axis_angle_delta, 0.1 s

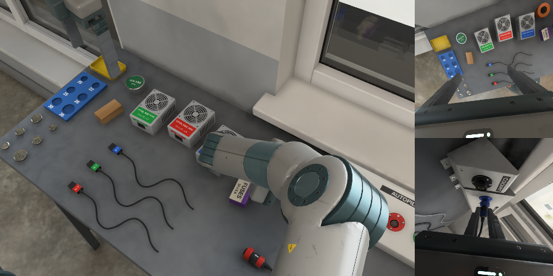R 658 -18 95, 51 -77 -38, 70 11 71, 20. L 482 505 282, 0 0 -100, 0 -100 0, 128. Base. Camera 233 -140 858, 37 45 -81, 71 -70 -6

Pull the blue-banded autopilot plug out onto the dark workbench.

right position: -0.9 -0.1 1.0; rotation: -0.79 -0.24 -0.57 0.3; gripper: 0.0
left position: 0.0 0.0 0.0; rotation: 0.92 -0.38 -0.06 0.1
base: 0.0 0.0 0.0
